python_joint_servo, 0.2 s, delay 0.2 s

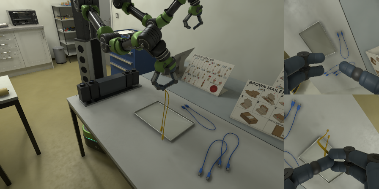R joints 29 55 56 32 -86 127, 734 -512 1118, 2 -2 -100, -88 -48 -1, 0, tips 0 -5 127, 12 4 130, -12 4 130. L joints -14 61 79 -20 -110 -143, 715 70 1292, -3 -17 -98, 84 53 -12, 22, tips 0 20 129, 12 -19 131, -12 -18 131. Torso joints 695. Base. Camera 918 -1148 1479, -35 78 -51, 90 43 3
right.servo_j([0.501, 0.965, 0.979, 0.564, -1.500, 2.220])
right.gripper.move(0.000)
right.move_thumb(0.000, -0.005, 0.127)
right.move_index(0.012, 0.004, 0.130)
right.move_middle(-0.012, 0.004, 0.130)
left.servo_j([-0.250, 1.056, 1.387, -0.356, -1.921, -2.489])
left.gripper.move(0.022)
left.move_thumb(0.000, 0.020, 0.129)
left.move_index(0.012, -0.019, 0.131)
left.move_middle(-0.012, -0.018, 0.131)
torso.move(0.695)
base.move(0.000, 0.000, 0.000)

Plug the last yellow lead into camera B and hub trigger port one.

right.servo_j([0.448, 0.797, 1.277, 0.480, -1.526, 2.156])
right.move_thumb(0.000, 0.002, 0.122)
right.move_index(0.012, -0.002, 0.126)
right.move_middle(-0.012, -0.002, 0.125)
left.servo_j([-0.178, 0.733, 1.808, -0.221, -1.895, -1.978])
left.move_thumb(0.000, 0.020, 0.130)
